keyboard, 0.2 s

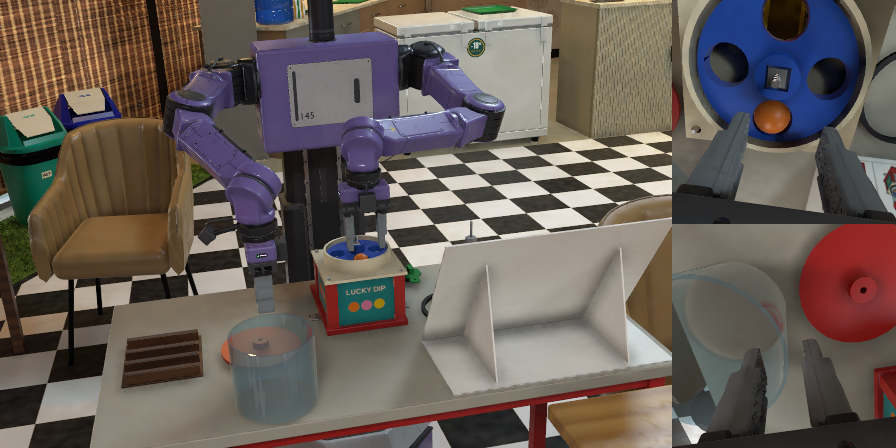R -159 612 1225, 0 100 0, -19 0 98, 30. L 28 592 1427, 0 100 0, 99 0 14, 52. Base. Camera 770, -2 36 93, 100 5 0

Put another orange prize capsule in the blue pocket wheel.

L> d36 r5 w2 e8
